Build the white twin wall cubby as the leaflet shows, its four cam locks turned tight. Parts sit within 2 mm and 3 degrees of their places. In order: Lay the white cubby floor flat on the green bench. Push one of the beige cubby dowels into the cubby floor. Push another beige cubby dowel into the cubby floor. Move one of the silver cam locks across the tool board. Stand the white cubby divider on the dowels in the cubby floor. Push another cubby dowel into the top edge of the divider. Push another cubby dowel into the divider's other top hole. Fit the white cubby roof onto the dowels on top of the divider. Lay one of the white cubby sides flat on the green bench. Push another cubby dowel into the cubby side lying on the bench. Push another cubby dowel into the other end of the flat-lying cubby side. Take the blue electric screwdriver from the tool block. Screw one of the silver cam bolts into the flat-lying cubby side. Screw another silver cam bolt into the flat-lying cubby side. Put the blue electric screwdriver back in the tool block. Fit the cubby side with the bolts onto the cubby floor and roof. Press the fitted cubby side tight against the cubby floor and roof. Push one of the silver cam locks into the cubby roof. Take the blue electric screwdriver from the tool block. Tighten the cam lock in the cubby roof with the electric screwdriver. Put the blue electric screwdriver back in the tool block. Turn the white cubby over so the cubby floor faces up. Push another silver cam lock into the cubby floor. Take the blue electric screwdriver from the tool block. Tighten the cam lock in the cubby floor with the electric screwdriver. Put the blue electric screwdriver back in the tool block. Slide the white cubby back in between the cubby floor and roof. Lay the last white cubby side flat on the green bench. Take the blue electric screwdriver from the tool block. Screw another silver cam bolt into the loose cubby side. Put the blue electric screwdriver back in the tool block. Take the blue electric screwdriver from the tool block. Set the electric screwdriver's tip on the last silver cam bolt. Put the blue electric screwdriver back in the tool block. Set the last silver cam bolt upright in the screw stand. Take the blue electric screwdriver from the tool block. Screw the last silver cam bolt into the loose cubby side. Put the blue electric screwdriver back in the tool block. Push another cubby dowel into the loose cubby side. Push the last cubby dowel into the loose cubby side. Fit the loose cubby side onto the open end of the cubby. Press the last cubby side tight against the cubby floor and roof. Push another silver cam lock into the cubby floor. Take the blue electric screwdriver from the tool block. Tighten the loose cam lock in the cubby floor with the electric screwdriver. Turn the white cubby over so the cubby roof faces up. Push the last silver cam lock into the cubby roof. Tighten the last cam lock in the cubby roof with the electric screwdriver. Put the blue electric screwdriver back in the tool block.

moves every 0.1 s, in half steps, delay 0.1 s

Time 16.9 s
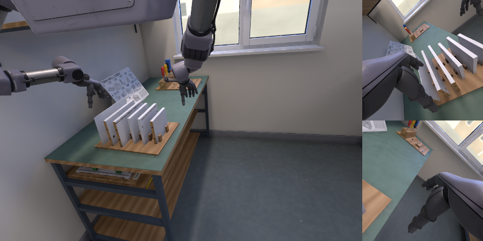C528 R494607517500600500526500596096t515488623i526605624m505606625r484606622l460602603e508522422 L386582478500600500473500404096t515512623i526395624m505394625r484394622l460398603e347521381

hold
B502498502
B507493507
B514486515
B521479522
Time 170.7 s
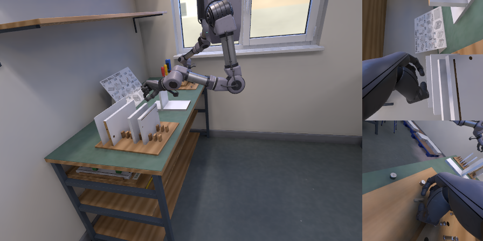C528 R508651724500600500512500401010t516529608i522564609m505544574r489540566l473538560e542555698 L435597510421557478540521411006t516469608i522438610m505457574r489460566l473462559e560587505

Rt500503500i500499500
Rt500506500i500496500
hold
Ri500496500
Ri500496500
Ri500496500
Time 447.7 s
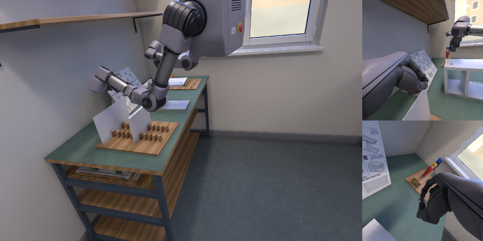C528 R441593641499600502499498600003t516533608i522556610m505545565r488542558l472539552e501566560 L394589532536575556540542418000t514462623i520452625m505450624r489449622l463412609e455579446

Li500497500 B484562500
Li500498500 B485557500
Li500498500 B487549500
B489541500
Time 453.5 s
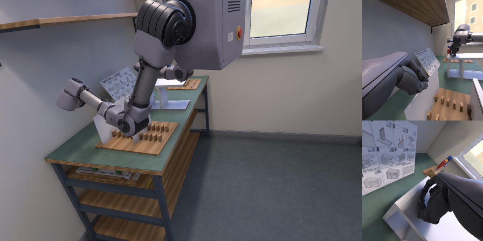C528 R430604602499600503493497600003t515533608i522556609m505545565r488542558l472539552e494568523 L383589491536575556540542418000t514462623i520452625m505450624r489449622l463412609e445579410

Li500498500
R499502497 Li500498500
hold
Li500497500
Li500497500
Li500497500
Li500497500
Li500497500
Li500498500
Rt503505498 Li500498500
Rt503512495i499489494m500499501r500499501l500500501
R500500500t503515493i499486492 Li500497500
Rt501506498i499494497m500500501r500500501l500500501 Li500497500
Rt500499500i500500499m500501499r500501499l500500499 Li500497500
Ri500501500l500500499 Li500497500
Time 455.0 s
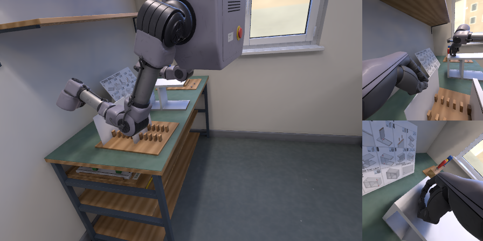C528 R430604602499600503493497600004t514532608i522557609m505545565r488543557l472539552e494568523 L383589491536575556540542418000t514462623i520452625m505450624r489449622l463412609e445579410

Rt500498500i500501500 Li500497500
Ri500501500 Li500498500
Rt500497500i500503500 Li500498500
Rt501493500i501508500m500499502r500499502l500499501
Rt501494500i501508500m500499505r500499505l500499504 Li500497500
Rm500499507r500498506l500499505 Li500497500
Rt500499500i500502500m500500506r500499505l500499505 Li500497500
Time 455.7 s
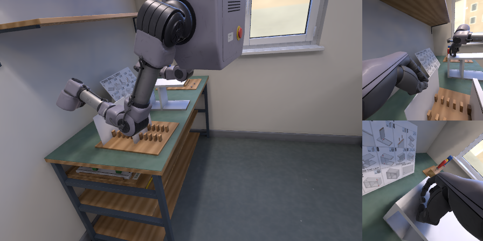C528 R430604602499600503493497600014t515526608i523565610m505544568r488542560l473538555e494568523 L383589491536575556540542418000t514462623i520452625m505450624r489449622l463412609e445579410

Rt500501500m500500504r500499504 Li500497500
Rm500500503l500500502 Li500497500
Rl500500501 Li500498500
Rt500501500l500500501 Li500498500
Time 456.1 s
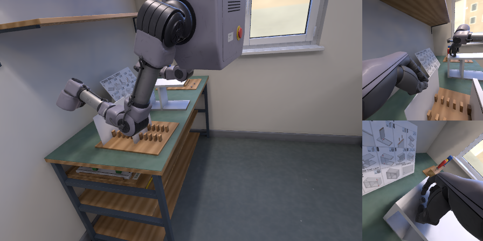C528 R430604602499600503493497600014t515526608i523566610m505544574r489540565l473538559e494568523 L383589491536575556540542418000t514462623i520452625m505450624r489449622l463412609e445579410

hold
R502488496496498500500 Li500497500
R501474492492498499500 Li500497500
R503472482484500498500 Li500497500
R505482472473500497500 Li500497500
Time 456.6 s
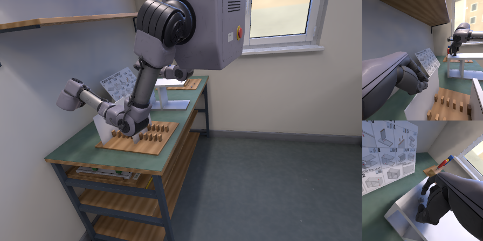C528 R431600601500600499492501600013t515527608i523566610m505544574r489540566l473538559e493567524 L383589491536575556540542418000t514462623i520452625m505450624r489449622l463412609e445579410

R505496476477500497500 Li500497500
R505508489 Li500498500
R502516496 Li500498500
R501518498498500499500
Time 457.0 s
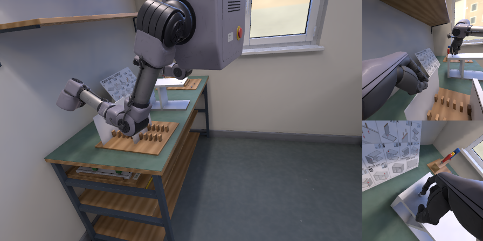C528 R432600597501599487492513599013t515527608i523566610m505544574r489540566l473538559e493567525 L383589491536575556540542418000t514462623i520452625m505450624r489449622l463412609e445579410

R500516500 Li500497500
R500516500 Li500497500
R501512498 Li500497500
Li500497500
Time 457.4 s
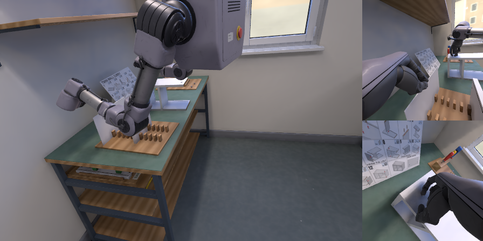C528 R432603597501599486492514599013t515527608i523566609m505544574r489540566l473538559e493567525 L383589491536575556540542418000t514462623i520452625m505450624r489449622l463412609e445579410

Li500497500
Li500498500
Ri500501502 Li500498500
R501490498
R501472498 Li500497500
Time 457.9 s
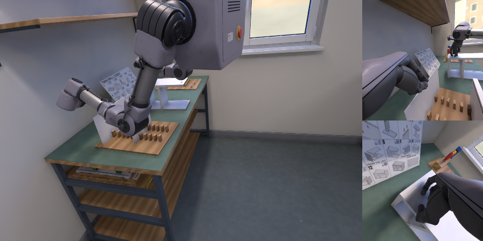C528 R432603597502599486492514599013t515527608i523566610m505544574r489540566l473538559e493567525 L383589491536575556540542418000t514462623i520452625m505450624r489449622l463412609e445579410

R498460499 Li500497500
R499462502i500500499 Li500497500
R500472500 Li500497500
R500484500 Li500497500
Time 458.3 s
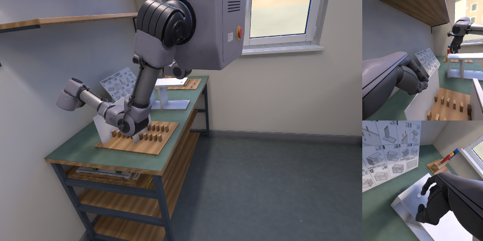C528 R432595597501599486492514599013t515527608i523566610m505544574r489540566l473538559e492565526 L383589491536575556540542418000t514462623i520452625m505450624r489449622l463412609e445579410

R500492500 Li500498500
Li500498500
hold
Li500497500
Li500497500
Li500497500
Li500497500
Li500497500
Li500498500
Rt500498502i500502504m500500502r500500501 Li500498500
Rt500490511i501513513m500501517r500498510l500499503
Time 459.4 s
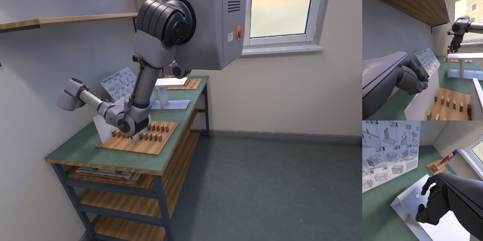C528 R432594597502599486492514599014t515526609i523567610m505544575r489540566l473538559e492565526 L383589491536575556540542418000t514462623i520452625m505450624r489449622l463412609e445579410

Rt499476516i502528516m500520540r500505533l501497520 Li500497500
Rt500466512i503532510m500544547r498536553l497518544 Li500497500
Rt500471504i502525501m500555533r495563545l490554544 Li500497500
Ri501512498m500543513r495561522l488561525 Li500497500
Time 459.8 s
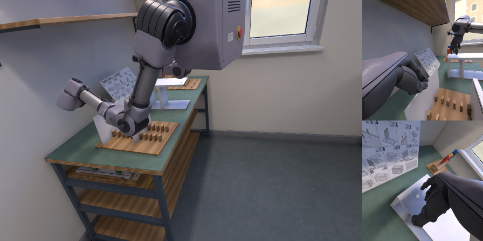C528 R432594597502599486492514599082t515494624i525601625m505581624r487569620l471553604e492565526 L383589491536575556540542418000t514462623i520452625m505450624r489449622l463412609e445579410

Rm500525501r497531503l491542502 Li500498500
Rr499513498l497515495 Li500498500
Rl498510495
Rl499506498 Li500497500
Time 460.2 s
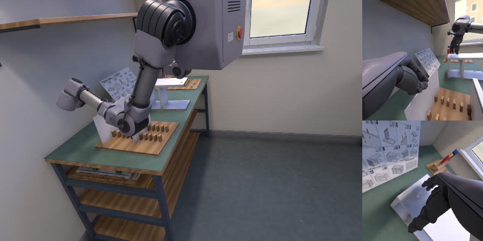C528 R432594597502599486492514599096t515488623i526605624m505606626r484605622l461597605e492565526 L383589491536575556540542418000t514462623i520452625m505450624r489449622l463412609e445579410

Li500497500
Rl500501499 Li500497500
R501498503t500506502i499494502m500499500r500499500l500499500 Li500497500
R514484519501488503500t500510502i499491502m500495500r500495500l500499501 Li500497500
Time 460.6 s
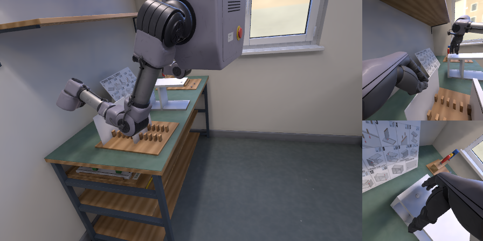C528 R432594597502599486492514599096t515489623i526604625m505606626r484606622l461598605e492565526 L383589491536575556540542418000t514462623i520452625m505450624r489449622l463412609e445579410

R532470539503474503500t500513501i499489501m500492500r501492500l501497502 Li500498500
R543462552505468504500t500512500i499489500m500490500r501490500l501495502 Li500498500
R543460552505466504500t500509499i499491499m500489500r501489500l502492503
R542462550503466503500t500503500i500497500m500489500r501489500l501495502 Li500497500
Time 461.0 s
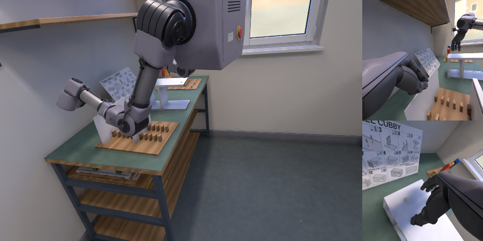C528 R439587606501599489471511595074t515504624i524590626m505595625r485595622l463591608e500566535 L383589491536575556540542418000t514462623i520452625m505450624r489449622l463412609e445579410

R544462551503466503500t500503500i500497500m500495500r500495500l501496501 Li500497500
R544460551503468503500i500498500m500496500r500496500 Li500497500
R544460551503468503500t500508500m500500499r500498500 Li500497500
R541462552503468503500t500501500i500501500m500499500r500499500 Li500497500
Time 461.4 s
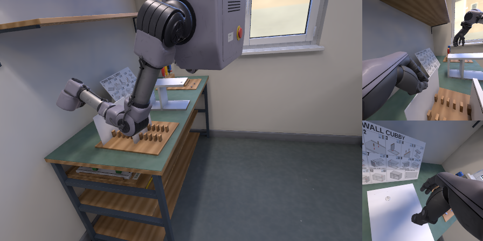C528 R449579617502600492448508585065t515507624i524587626m505588625r486588622l464586610e512562547 L383589491536575556540542418000t514462623i520452625m505450624r489449622l463412609e445579410

R541462552505466504500t500505500i500497500m500498500r500499500 Li500498500
R542460550505466504500t500497500i500499500 Li500498500
R544460551503468503500i500499500
R542462550503468503500t500497500 Li500497500
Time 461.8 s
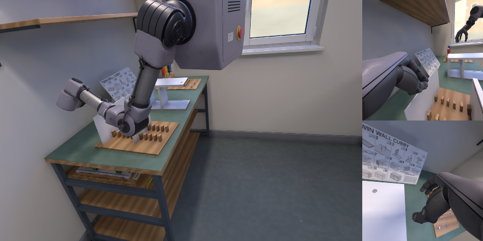C528 R458570629501600495428504569063t515508625i524586626m505587625r486587622l464586610e522554558 L383589491536575556540542418000t514462623i520452625m505450624r489449622l463412609e445579410

R542462550503468503500 Li500497500
R541462552505468504500 Li500497500
R540464549505470504500 Li500497500
R527476533503480503500 Li500498500
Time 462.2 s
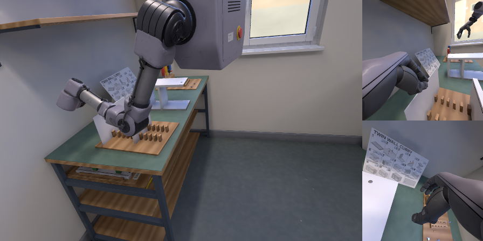C528 R466562640499600498414500550064t515507625i524586626m505587625r486587622l464586610e528544566 L383589491536575556540542418000t514462623i520452625m505450624r489449622l463412609e445579410

R511490511 Li500498500
R501500498500498500500
Li500497500
Li500497500
